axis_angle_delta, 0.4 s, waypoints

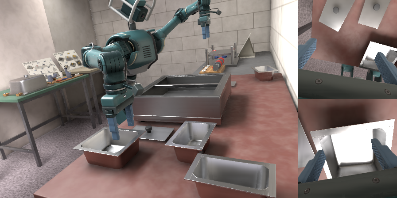R 329 -735 102, -1 1 -100, 2 -100 -1, 86. L 421 231 298, 0 0 -100, 0 -100 0, 110. Base. Camera 698 -1274 383, -43 86 -29, 90 40 -14

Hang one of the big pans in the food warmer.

right position: -0.1 -1.0 -0.3; rotation: -0.12 -0.01 -0.99 4.0
left position: 0.0 0.0 0.0
base: 0.0 0.0 0.0
